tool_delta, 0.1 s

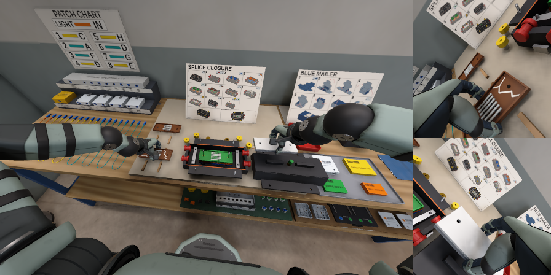R 259 412 323, 0 100 -1, 10 1 99, 53, tips 12 6 104, 20 72 105, 5 72 105, -8 36 47. L -242 545 379, 0 100 1, -11 1 -99, 53, tips 12 -5 105, 20 -71 105, 6 -71 105, -9 -36 47. Base. Head 6 49. Camera 583, 0 75 66, 100 0 0

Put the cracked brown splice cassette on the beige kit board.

R500500500500500500485t501516498i499492500m500493499r500500500 L500500500500500500499t500501500m500500500r500500500 B500500500
